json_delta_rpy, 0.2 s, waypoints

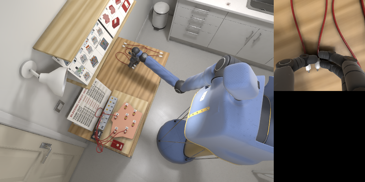R 776 -440 825, 10 -3 -99, -46 -89 -2, 2, tips 0 -16 158, 15 6 160, -15 12 160. Base. Camera 389 439 2438, 14 -35 -93, -93 -37 0

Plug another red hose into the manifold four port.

{"arm": {"position": {"x": 0.1, "y": -0.2, "z": 3.1}, "grip": 0.00, "thumb": {"thumb_x": 0.0, "thumb_y": 2.7, "thumb_z": -0.5}, "index": {"index_x": 0.0, "index_y": -1.9, "index_z": -1.7}, "middle": {"middle_x": 0.0, "middle_y": -2.6, "middle_z": -1.3}}, "base": {"forward": 0.0, "left": 0.1, "turn_left": 0.0}}
